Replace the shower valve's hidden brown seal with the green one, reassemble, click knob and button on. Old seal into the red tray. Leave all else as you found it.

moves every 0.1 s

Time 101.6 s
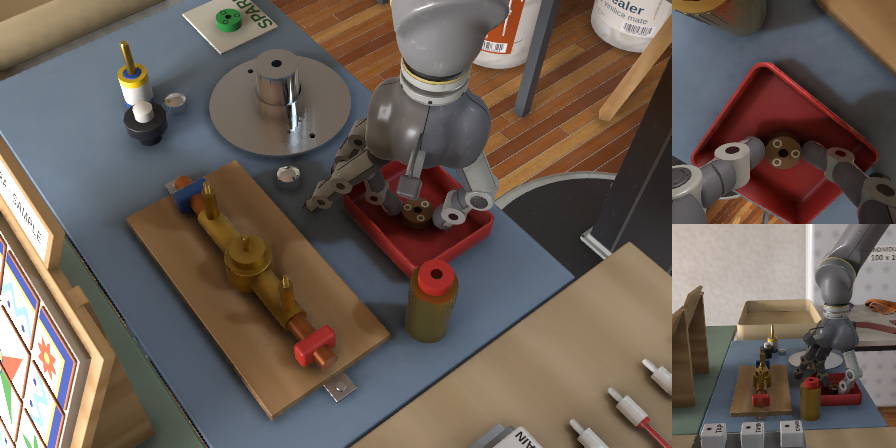C554 R518664376500600500405500532033t500470676i530606671m500527678r470595676e576518396

R499492501t500494500i500504498m500506500r500505497
R494482507500499500500t500494500i500511492m500507500r500516491
R486473515500498500500t500496500i500513491r500517491
R474470526500495500500i500511492r500521487
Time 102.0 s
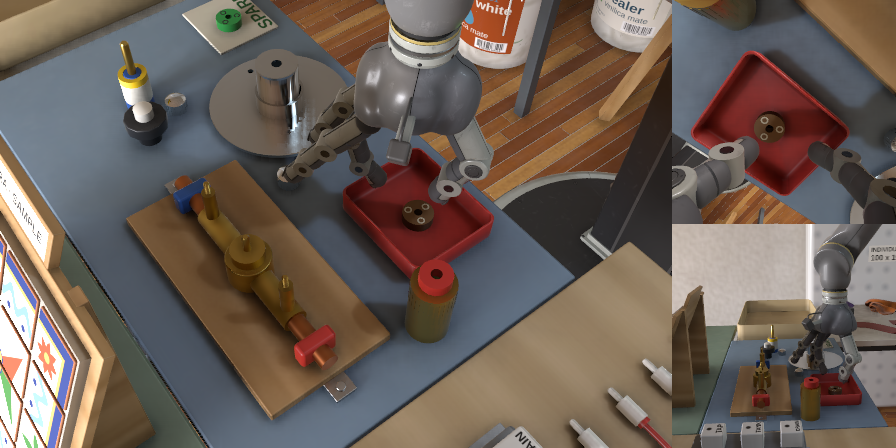C554 R514655381500600500404500529045t500465676i530617664m500533678r470610668e578514400

R464472536500492500500i500509493r500515489
R459477540500491500500i500506495r500511491
R456481541500491499500
R453486540501491499500i500502498
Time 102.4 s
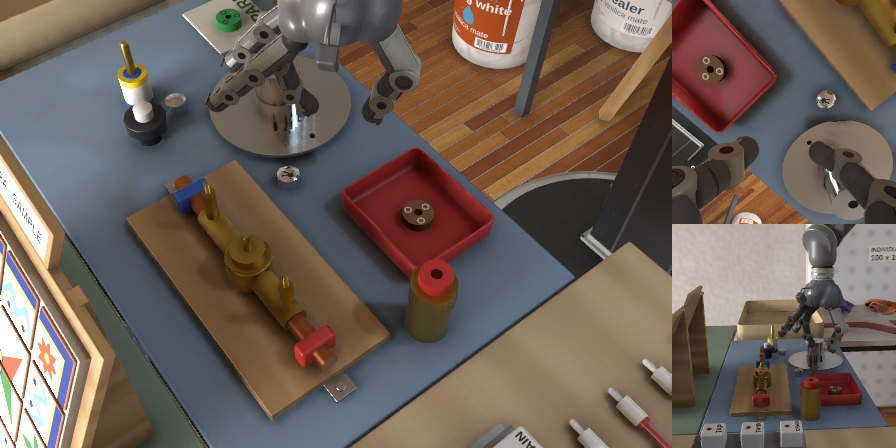C554 R495645399501600500401501515045t500465676i530624658m500533678r470623658e573514409

R451490539501491500500r500502499
R451493539500491501500
R450493539500491501500i500503497
R450495539500491501500
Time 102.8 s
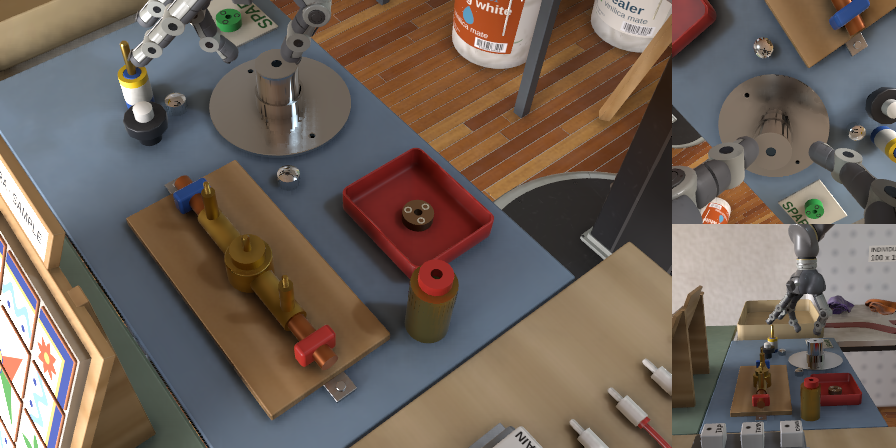C554 R473642416501600500400501501045t500465676i530622659m500533678r470625657e560521415

R452497539500491501500
R459502542500491500500
R468507544500491501500
R483517545500491501500
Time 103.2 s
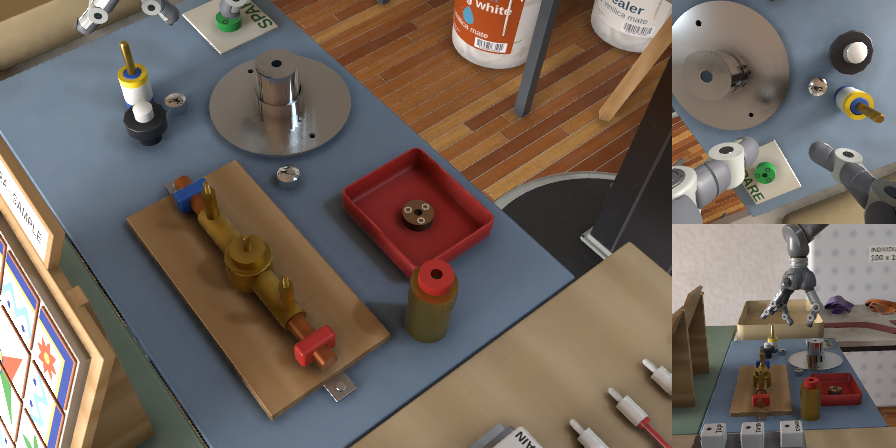C554 R457644435501600500401501486046t500465676i530622659m500534678r470625657e546532424

R498525545500491501500
R508529544500492501500
R513529541500494501500
R511523532
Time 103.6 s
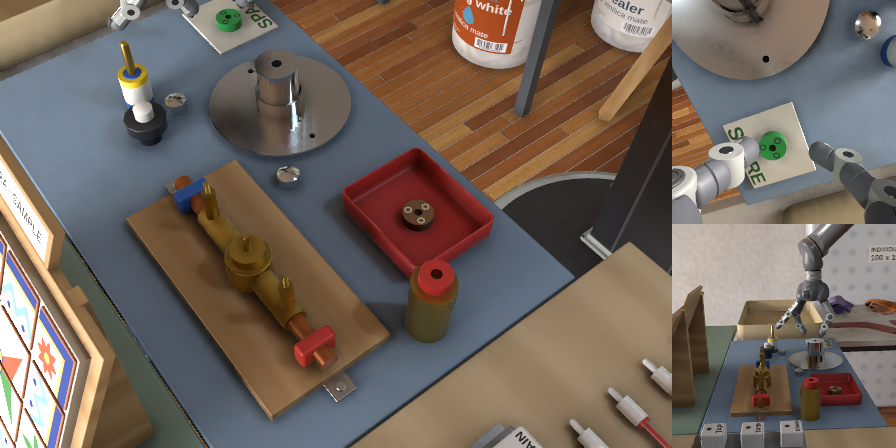C554 R460656454501600500403501476046t500465676i530622659m500534678r470625657e542535434

R507514522
R503506510
R501502502
hold
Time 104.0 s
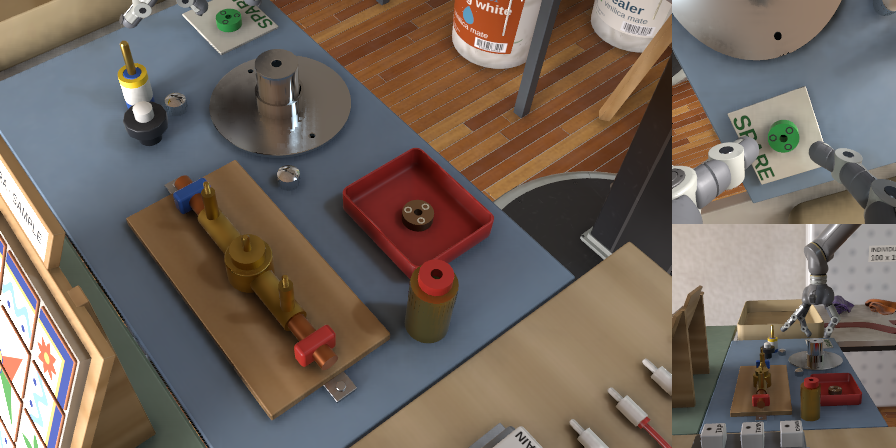C554 R461659458500600500403500476046t500465676i530622659m500534678r470625657e542536437

hold
R500511500t500504500i500503498m500496500
R500520500t500511500m500489500
R500515500t500503500i500501499m500495499r500499501
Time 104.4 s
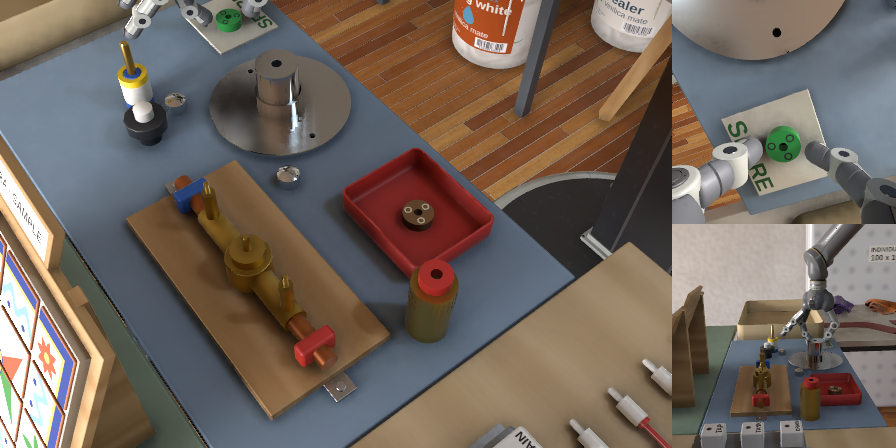C554 R461665458501600500403501476034t500470676i530624658m500527678r470625657e540538437

Rt500502500i500501499m500498500r500500499
R501500500t500505500m500496500r500500499
R500500498500501500500t500503499i500499501m500496499r500499501
R499500492500507500500t500505499i500493506m500492498r500495504
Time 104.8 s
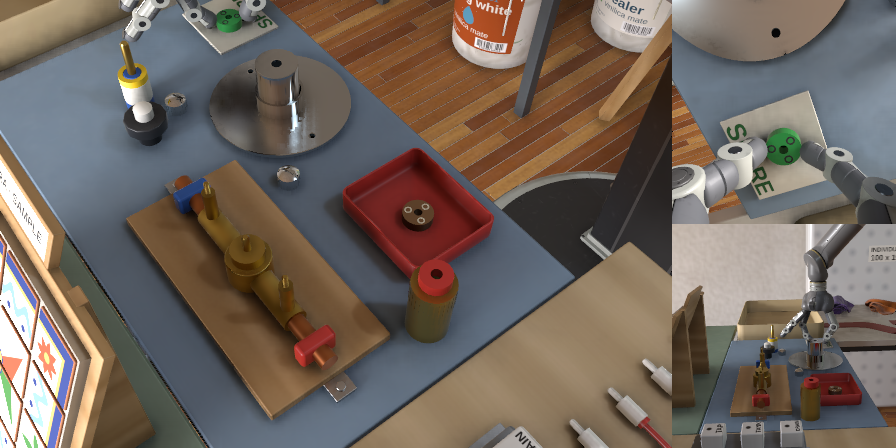C554 R461665457500600500402500478029t500472676i530624658m500525678r470624657e539539437

R498500486500513500500t500504499r500493506
R499499483500516500500t500505499i500492506r500492506
R499499483500517500500i500492506r500492506
R499500483500517500500i500492506m500494499r500492506
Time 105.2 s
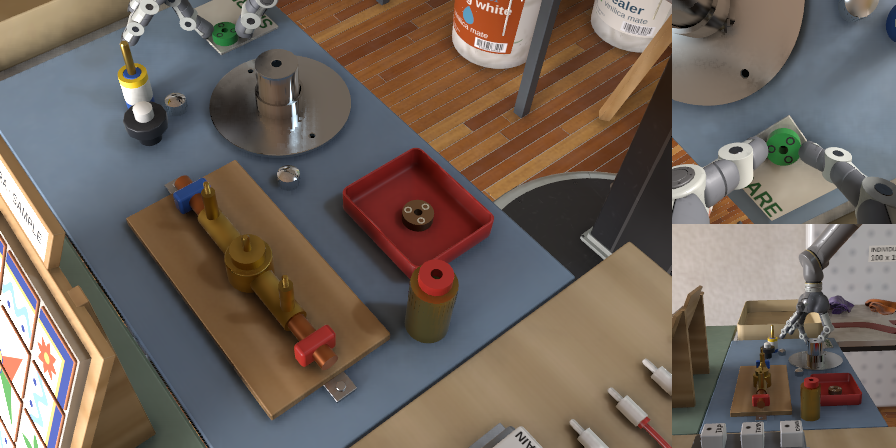C554 R461665450500600500400500503027t500473676i530614666m500524677r470614665e539539432

R498501485501515500500i500492505r500492505
R499504490500509500500i500493505r500492505
R500506497500503500500i500494503m500493498r500492505
R501504501i500495503r500493504
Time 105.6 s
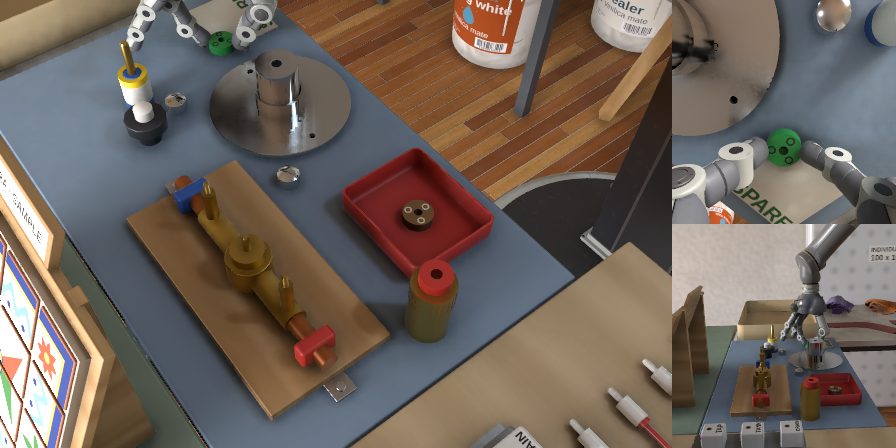C554 R460665447500600500401500515027t500473675i530605671m500524677r470605671e539540428

R501502500
Ri500496502r500496502
hold
hold
R500498500
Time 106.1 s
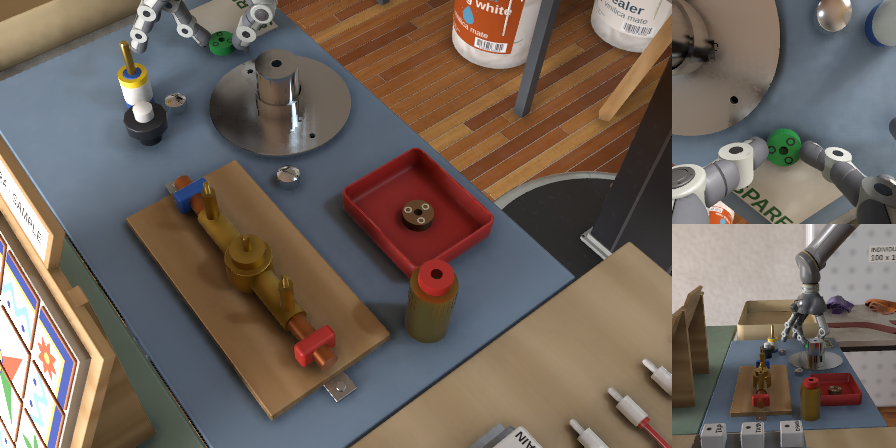C554 R460665447500600500401500515027t500473675i530601674m500524678r470600674e539540428

R500492500
R500476498
R501461494500499500500
R502451484500495500500
